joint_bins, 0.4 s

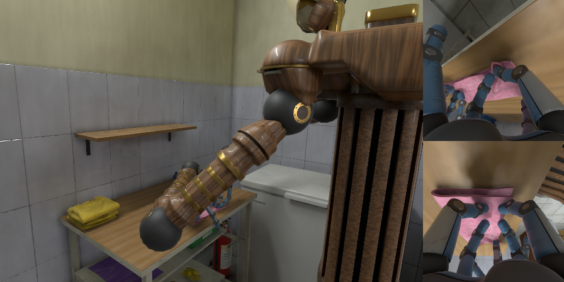R joints 55 79 -118 113 77 -52 -74, 560 -147 29, 1 34 -94, -71 67 24, 34, tips 0 -27 179, 26 0 179, 0 26 179, -27 0 178. L joints 55 49 -104 118 48 -78 -17, 550 36 27, 14 -32 -94, -12 93 -34, 2, tips 0 12 179, 116 0 177, 0 -9 180, -116 0 177. Torso joints 384. Base. Camera -132 897 592, 56 -81 -17, -82 -58 3

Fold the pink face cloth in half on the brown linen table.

128 128 128 127 128 128 127 48 128 128 128 129 128 127 128 128 128 128 128 128 129 127 127 126 127 130 127 0 128 128 128 128 128 128 128 128 128 128 128 128 128 128 128 128
